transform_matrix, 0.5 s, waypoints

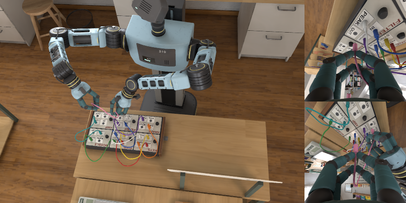R 465 -209 251, 29 56 -77, -89 47 1, 1, tips 18 -7 131, 19 10 131, -19 6 130, -19 -6 130. L 418 -145 134, 39 -46 -80, 74 67 -2, 1, tips 19 8 130, 19 -10 131, -19 -6 131, -19 5 132. Base. Camera 962 290 1383, -45 -19 -87, -26 96 -8
right matrix: -0.365 -0.885 0.289 0.465 -0.682 0.465 0.564 -0.209 -0.634 0.008 -0.773 0.251; gripper: 0.001; thumb: 0.018 -0.007 0.131; index: 0.019 0.010 0.131; middle: -0.019 0.006 0.130; ring: -0.019 -0.006 0.130
left matrix: -0.543 0.742 0.392 0.418 0.585 0.670 -0.458 -0.145 -0.603 -0.019 -0.798 0.134; gripper: 0.001; thumb: 0.019 0.008 0.130; index: 0.019 -0.010 0.131; middle: -0.019 -0.006 0.131; ring: -0.019 0.005 0.132
base: 0.000 0.000 0.000

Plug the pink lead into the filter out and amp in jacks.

right matrix: -0.366 -0.884 0.292 0.465 -0.680 0.468 0.565 -0.209 -0.636 0.008 -0.772 0.250; gripper: 0.000; thumb: 0.018 0.001 0.127; index: 0.019 -0.003 0.125; middle: -0.019 -0.004 0.125; ring: -0.019 0.005 0.125
left matrix: -0.542 0.743 0.392 0.418 0.586 0.669 -0.457 -0.145 -0.602 -0.018 -0.798 0.117; gripper: 0.000; thumb: 0.019 0.000 0.127; index: 0.019 0.003 0.125; middle: -0.019 0.009 0.124; ring: -0.019 -0.009 0.124
